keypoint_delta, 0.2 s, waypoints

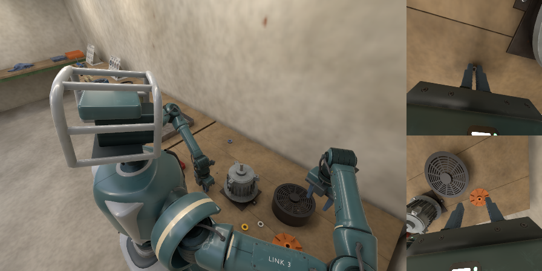R 347 617 372, -1 100 1, 51 1 -86, 50. L -68 851 619, 1 100 0, 65 -1 -76, 9. Base. Camera 869, -6 61 79, 100 10 0

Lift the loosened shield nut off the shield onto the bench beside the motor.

R500500500 L500501500494500506505500494 B500500500
